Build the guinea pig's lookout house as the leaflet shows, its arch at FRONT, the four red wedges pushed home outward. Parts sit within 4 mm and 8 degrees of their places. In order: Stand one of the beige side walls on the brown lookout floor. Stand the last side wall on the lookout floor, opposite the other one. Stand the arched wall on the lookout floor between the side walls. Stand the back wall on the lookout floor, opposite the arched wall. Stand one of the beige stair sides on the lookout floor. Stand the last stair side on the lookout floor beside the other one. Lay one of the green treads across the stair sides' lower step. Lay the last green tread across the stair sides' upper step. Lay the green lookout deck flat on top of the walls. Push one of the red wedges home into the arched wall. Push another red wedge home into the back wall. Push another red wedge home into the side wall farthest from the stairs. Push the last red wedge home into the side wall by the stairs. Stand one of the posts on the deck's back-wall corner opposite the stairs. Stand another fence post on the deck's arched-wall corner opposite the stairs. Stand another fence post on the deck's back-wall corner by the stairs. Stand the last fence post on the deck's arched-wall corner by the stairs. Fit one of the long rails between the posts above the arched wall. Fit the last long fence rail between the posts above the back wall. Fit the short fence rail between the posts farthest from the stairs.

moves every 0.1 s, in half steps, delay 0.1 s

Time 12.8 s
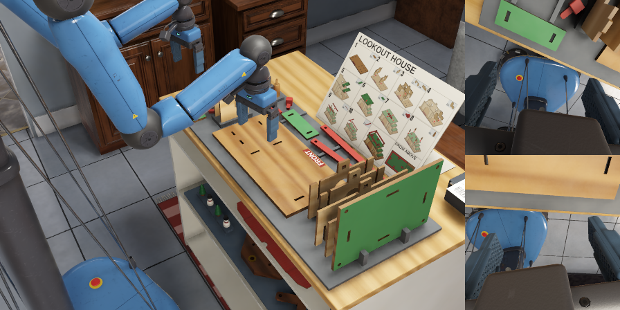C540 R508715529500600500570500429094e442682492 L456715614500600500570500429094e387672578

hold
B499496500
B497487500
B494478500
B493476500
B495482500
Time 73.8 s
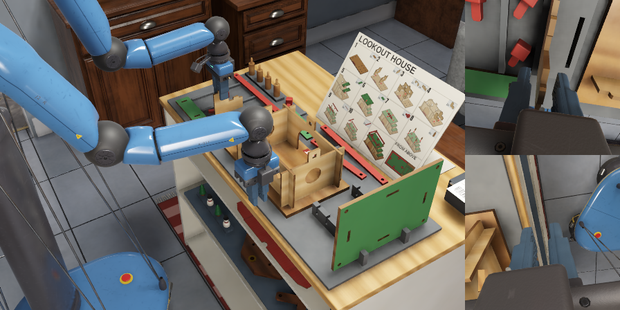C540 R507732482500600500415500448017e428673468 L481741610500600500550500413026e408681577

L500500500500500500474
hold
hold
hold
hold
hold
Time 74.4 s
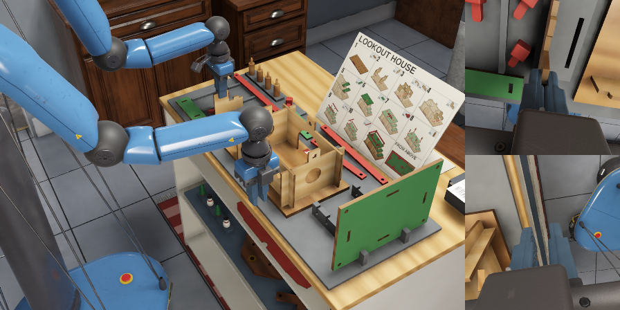C540 R506732482500600500415500448017e428673468 L481741610500600500550500413005e408681577

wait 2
L498486499
L500468500
L505452496500494500500
L510448492498486499500
L519466486499476497500
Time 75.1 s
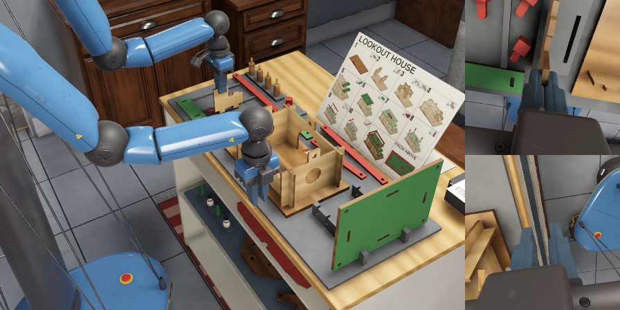C540 R507732482500600500415500448017e428673468 L481737609500600500551500414005e408681577

L526486479499466497500
L529496479499464497500
L529498479499464497500
L529498479498464496500
L529498479498464496500
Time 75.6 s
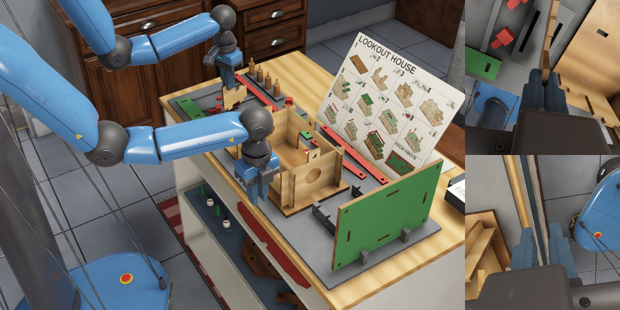C540 R507732482500600500415500448017e428673468 L488730604502600500575499434005e412680577

L526498479499464497500
L526498479499464497500
L529496479498464496500
L529498479498464496500
L528498480499464497500
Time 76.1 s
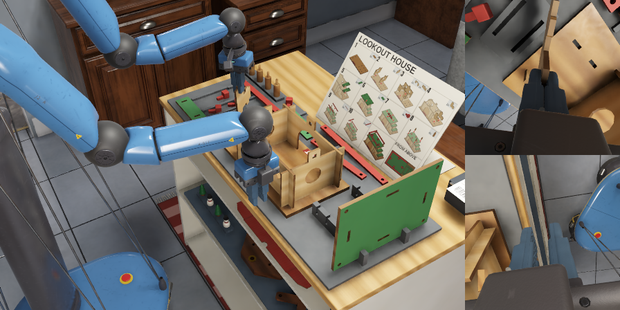C540 R507732482500600500415500448017e428673468 L496730598505600500593496464005e417679576

L528496480499464497500
L528498480499464497500
L528498478499464497500
L528496480499464494500
L528498480499464494500
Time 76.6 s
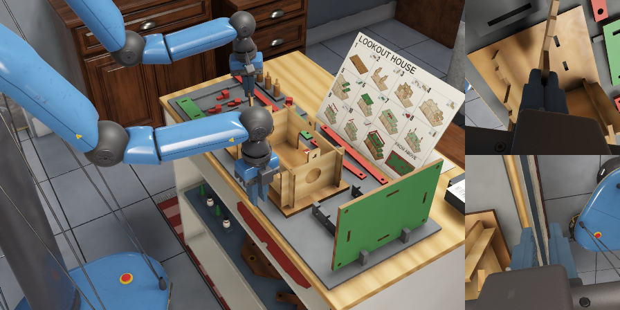C540 R507732482500600500415500448017e428673468 L503730593507600502600493495005e422676575

L528498480499464497500
L528496480499464497500
L526498479499462497500
L526502479499464497500
L522518481499472497500
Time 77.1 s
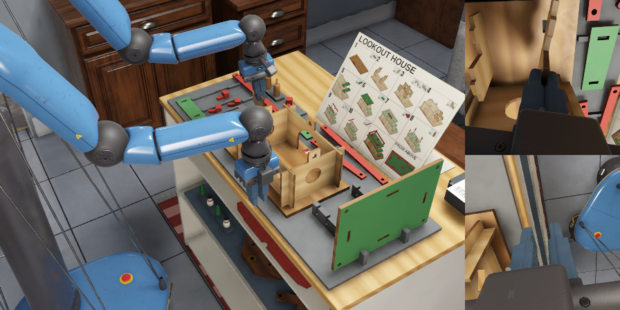C540 R507732482500600500415500448017e428673468 L512729587509600504593490534005e428674573

L516534487499478497500
L509538494
L503530499
L499514502
hold
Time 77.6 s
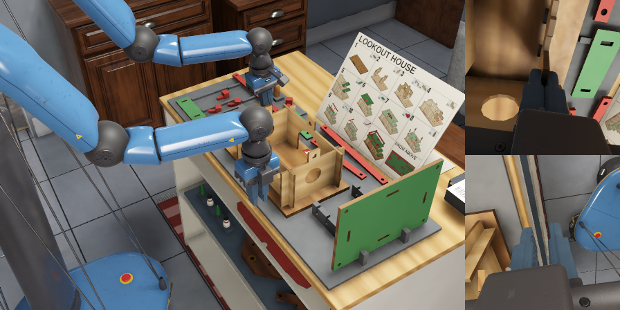C540 R507732482500600500415500448017e428673468 L516737584509599506586489549005e431672572

hold
L498500499500498500500
hold
hold
L500506500
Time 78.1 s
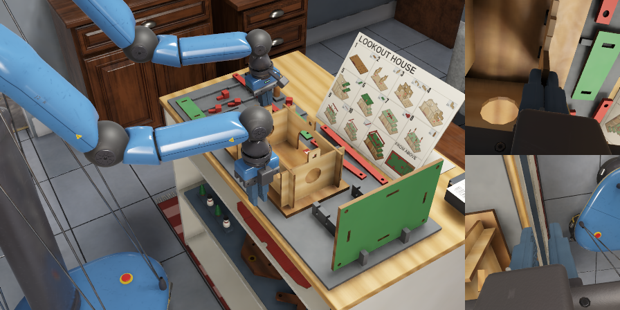C540 R507732482500600500415500448017e428673468 L516738584510599506586489550005e431672572

L498512499
L493508495
L492504494499500502500
L500506500495500507500
L507508505491500513500
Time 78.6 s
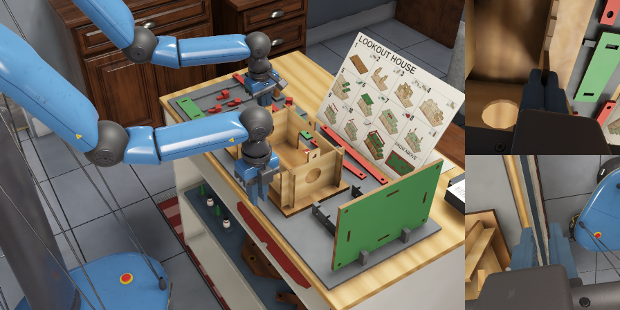C540 R507732482500600500415500448017e428673468 L515739584510599506586489550005e431673572

L510510507491500513500
L508512506494500513500
hold
L500502500
hold
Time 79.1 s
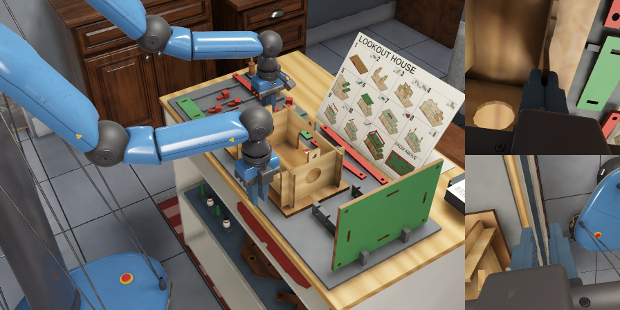C540 R507732482500600500415500448017e428673468 L517742585499600500587501550005e440666575

hold
L500502500500500500511
hold
hold
hold
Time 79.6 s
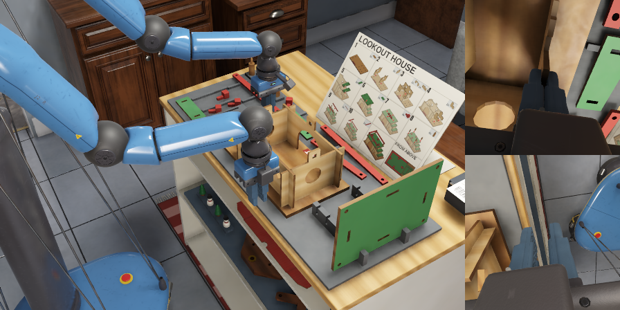C540 R506732482500600500415500448017e428673468 L517742585500600500587500550005e440666575

hold
L500498500
hold
hold
L500484500
L500466500500500500517
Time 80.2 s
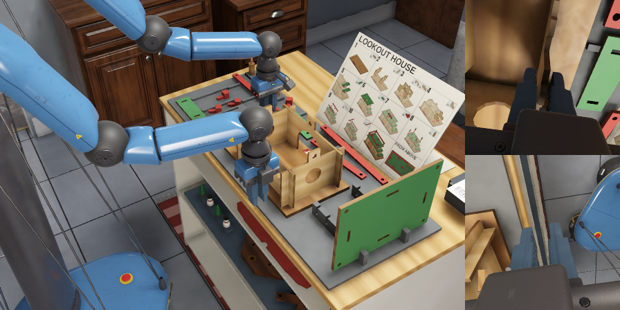C540 R507732482500600500415500448017e428673468 L517742585500600500587500550016e440666575

L497444501
L489432505497500501533
L464456521
L432494538497500498540
L418516545495500497534
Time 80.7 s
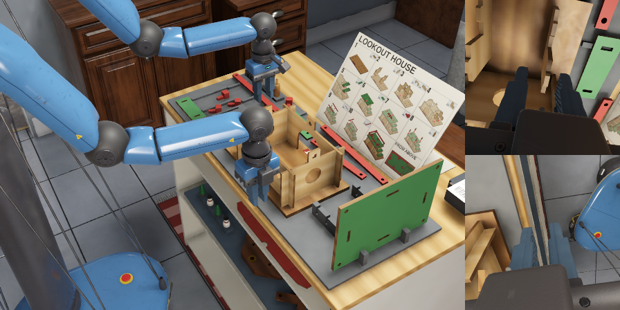C540 R507732482500600500415500448017e428673468 L512729588501600499587500550039e435670575

L414522548494500498500
L414524548494500498500
L417526547495500497500
L418526545495500497500
L416524544494500498500
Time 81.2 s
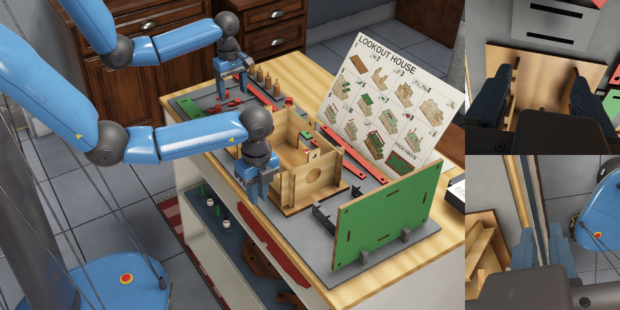C540 R507732482500600500415500448017e428673468 L488736601504600493587500550065e413680577

L415524546494500498500
L417524547495500497500
L417524547493500495500
L419526544493500495500
L426532541497500498500
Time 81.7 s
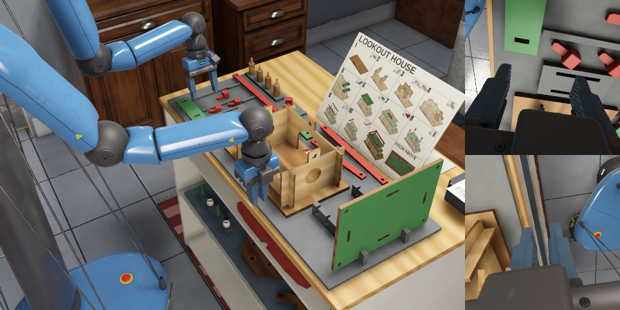C540 R506732482500600500415500448017e428673468 L465742614508599486587500550065e397684575

L436538536
L461538522
L484532509
L498518503
hold
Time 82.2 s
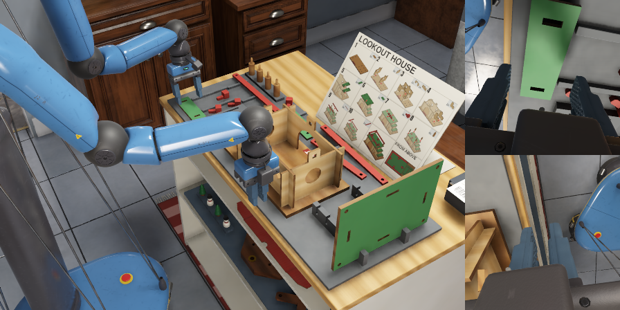C540 R506732482500600500415500448017e428673468 L453752621509598485587500550065e392684573

L500500500500500500500
hold
L500500500
L500508500
L501520498
L501530498499500502500
L500534500
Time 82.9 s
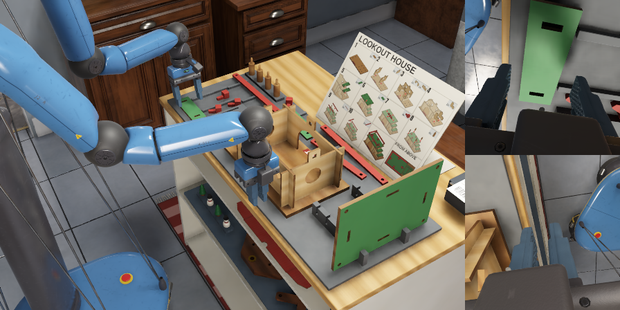C540 R506732482500600500415500448017e428673468 L453754620509598485587500550065e392684574

L500530500
L500520500
L500508500
hold
hold
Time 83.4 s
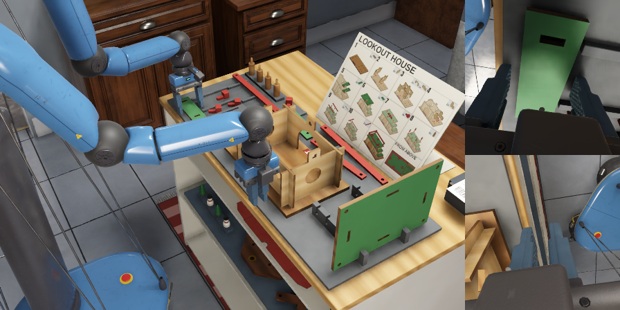C540 R507732482500600500415500448017e428673468 L453761620508598485587501550065e393684575

L498500499500500500460
L498500499500500500460
L499500502500500500460
hold
L500500500500500500460
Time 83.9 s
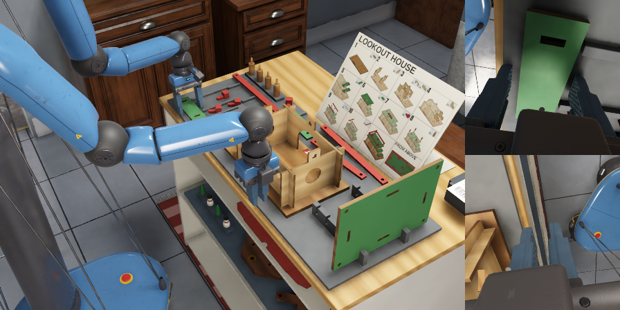C540 R507732482500600500415500448017e428673468 L453761621508598485587500550056e393684575

L500498500500500500460
L500498500500500500490
L500500500500500500490
L500500500500500500490
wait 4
L500484500
L501466498500502500500
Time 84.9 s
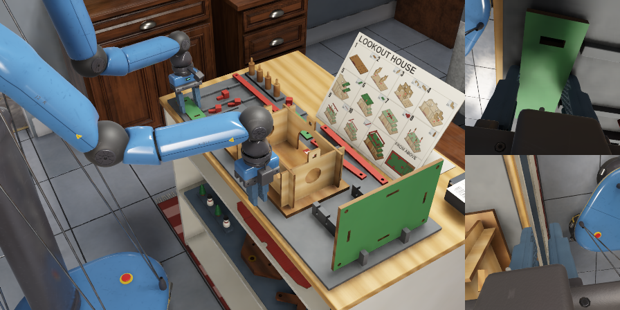C540 R507732482500600500415500448017e428673468 L453761621508598485587501550047e393684575

L507452493500508500500
L516448487500516500500
L528462480500526500500
L535480478500534500500
L537488474498536499500
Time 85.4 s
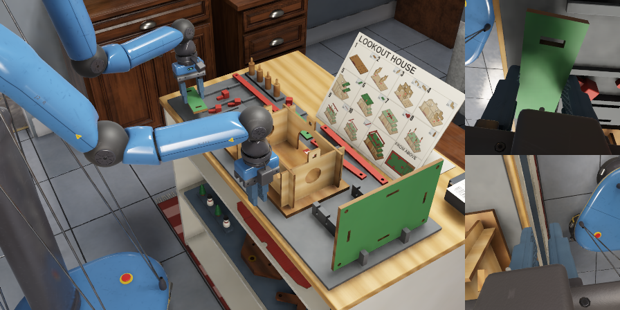C540 R506732482500600500415500448017e428673468 L458749617506599484594500535047e394684574

L537488474498536499500
L539488476500536500500
L537486474500536500500
L535486473500536500500
L537488474500536500500
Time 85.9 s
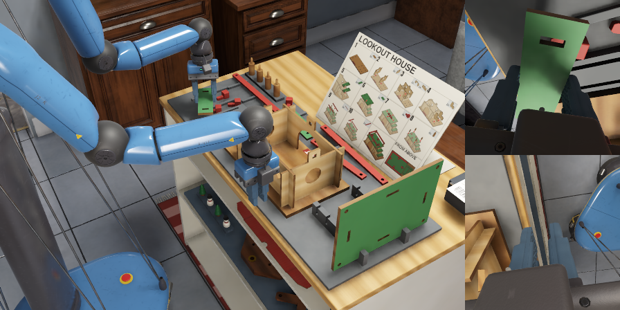C540 R507732482500600500415500448017e428673468 L469746610500599483600500500047e401683577

L539488476500536500500
L539488476498536499500
L537486477498536499500
L536486476500536500500
L537486474500536500500
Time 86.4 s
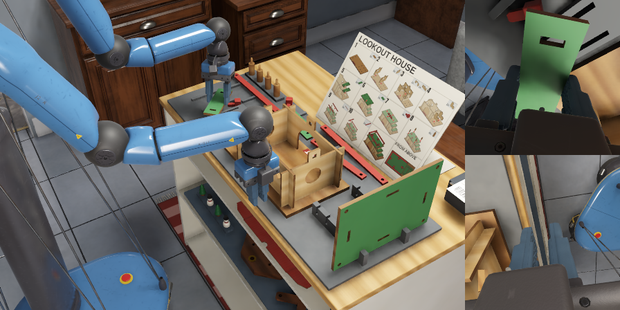C540 R507732482500600500415500448017e428673468 L479743603494599484594500466047e409681579

L537486474500536500500
L536488476500536500500
L537488477500536500500
L539486476500536500500
L539486476500536500500
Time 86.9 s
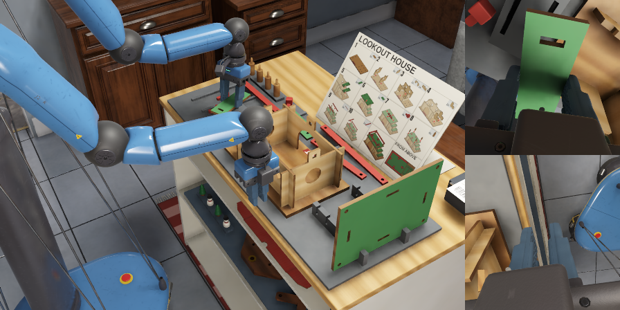C540 R507732482500600500415500448017e428673468 L489740597489599487578500438047e420677579

L536488476500536500500
L535492478498536499500
L530510482498528499500
L522528486500520500500
L512534494500512500500
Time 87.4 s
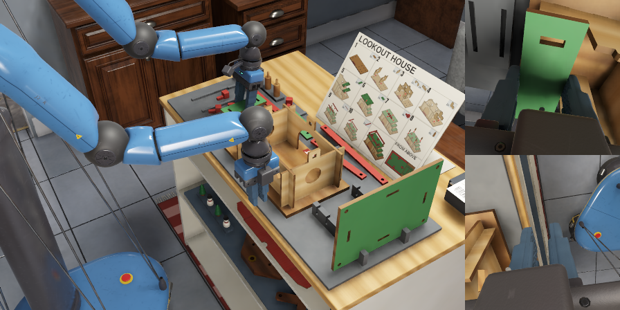C540 R507732482500600500415500448017e428673468 L499740590485598491552500415047e430672578

L504528498
L500516500
hold
hold
hold
L497508501
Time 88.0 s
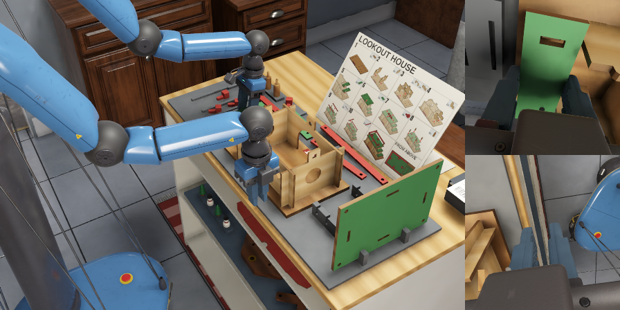C540 R507732482500600500415500448017e428673468 L500745590485598491549500413047e433671578

L497516501
L500514500
L500516500
hold
L498518499
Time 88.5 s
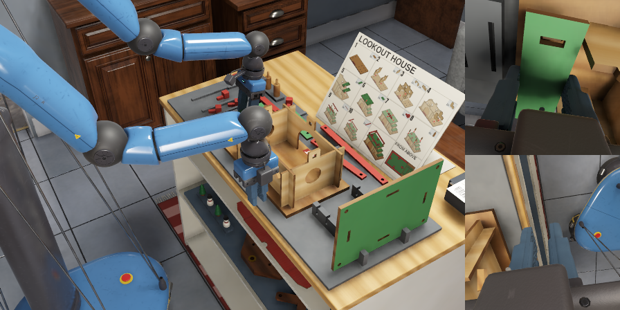C540 R506732482500600500415501448017e428673468 L500746590485598491549500413047e434670578

hold
hold
L498510499
L498504499
L500498500
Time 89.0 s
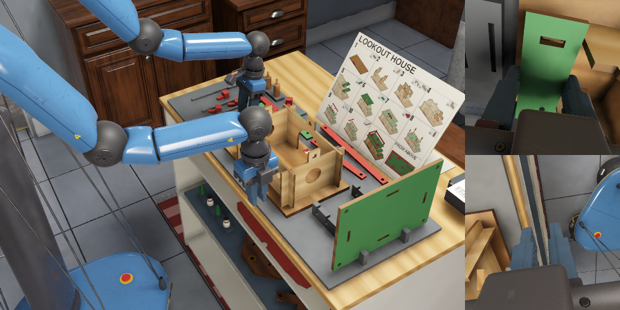C540 R506732482500600500415500448017e428673468 L501746590485598491549500413047e434670578

L502492501
hold
hold
hold
L500498500
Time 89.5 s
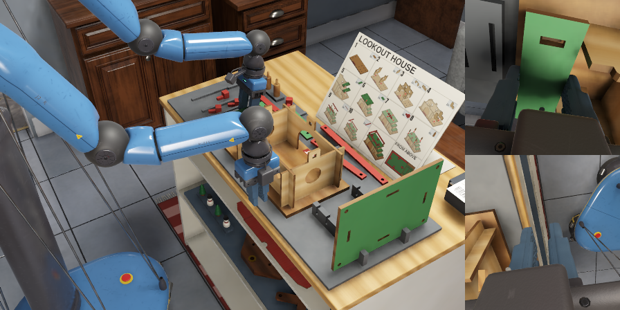C540 R507732482500600500415500448017e428673468 L501745590485598491549500413047e434670578

hold
L498498499499500504500
L497496498496500509500
L495498497494500508500
L496504499497500505500
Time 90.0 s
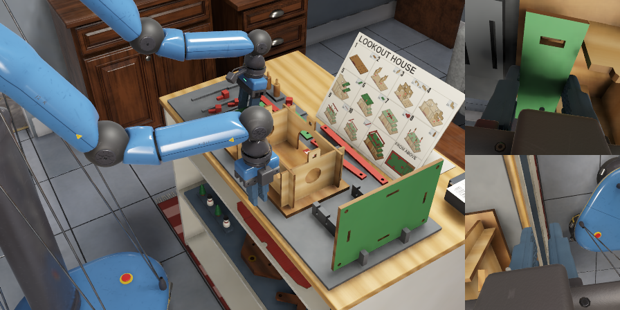C540 R507732482500600500415500448017e428673468 L500745590481598490549500413047e435669579

L499508502
L503504502
L502506501
L502510501501500498500
L500514500502500497500
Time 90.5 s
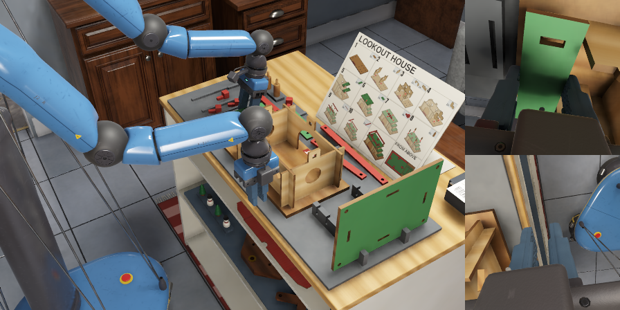C540 R506732482500600500415500448017e428673468 L501745590480597489549500413047e438667579

L497518498503500495500
L497516498503500495500
L497516498
hold
hold
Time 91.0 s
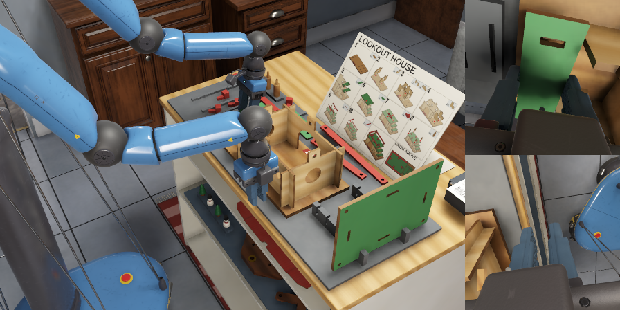C540 R506732482500600500415500448017e428673468 L501746590484598491549500413047e435669579

L498510499
L498502499
L498496499
L498492499
L498492499
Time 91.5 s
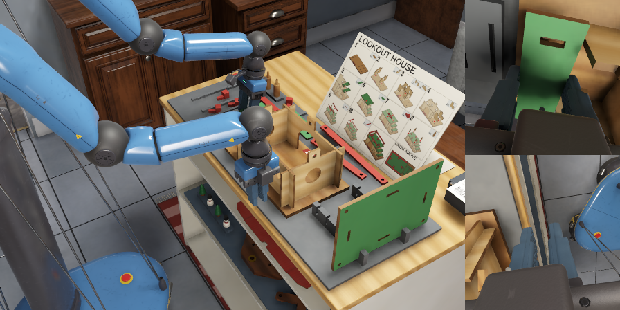C540 R507732482500600500415500448017e428673468 L501746590484598491549500413047e434670578

hold
hold
hold
hold
L498508499
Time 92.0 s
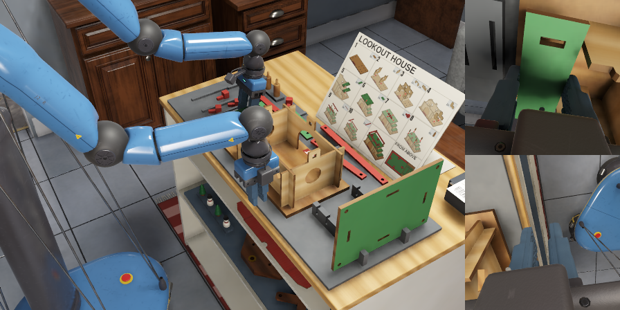C540 R506732482500600500415500448017e428673468 L500745590484598491549500413047e434670578

L496516499499498502500
L497514501
L500510500
hold
hold
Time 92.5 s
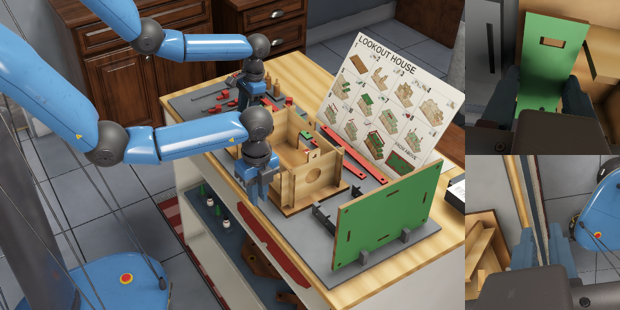C540 R507732482500600500415500448017e428673468 L500748590483598491550500413047e435669578

L500500500
L500500500500500500511
hold
hold
hold
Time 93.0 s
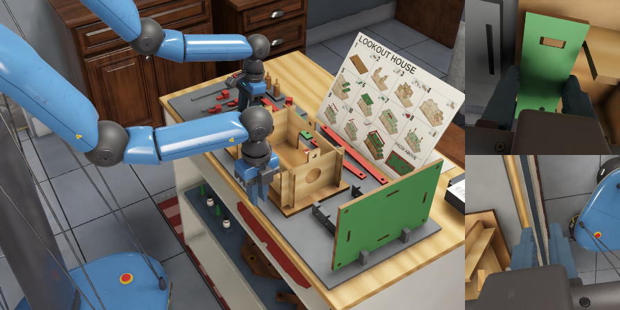C540 R507732482500600500415500448017e428673468 L500748590484598491550500413047e434670578

hold
L500500500
hold
hold
L500484500
L500464500
